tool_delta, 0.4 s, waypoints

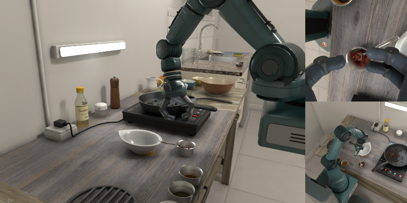R 87 281 709, 15 94 -32, -94 23 24, 23, tips 0 -19 108, 10 18 109, -10 18 109. Camera 426, 0 30 95, 100 -1 0

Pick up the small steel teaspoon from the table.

R500523508475494544500t500500500i500500500m500500500
